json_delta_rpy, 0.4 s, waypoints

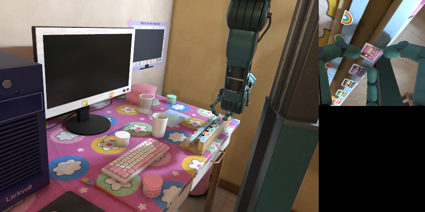R 32 -405 72, 0 0 -100, -94 34 0, 41, tips 0 -29 136, 25 15 137, -25 14 137. Base. Camera 188 798 548, 14 -92 -36, -98 -19 11

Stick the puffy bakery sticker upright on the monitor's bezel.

{"arm": {"position": {"x": 0.1, "y": -0.1, "z": -9.3}, "rotation": {"roll": -0.2, "pitch": 0.1, "yaw": 0.2}, "thumb": {"thumb_x": 0.0, "thumb_y": 0.4, "thumb_z": 0.0}, "index": {"index_x": 0.1, "index_y": 0.0, "index_z": -0.1}, "middle": {"middle_x": 0.1, "middle_y": 0.4, "middle_z": -0.1}}, "base": {"forward": -0.1, "left": 0.0, "turn_left": 0.0}}
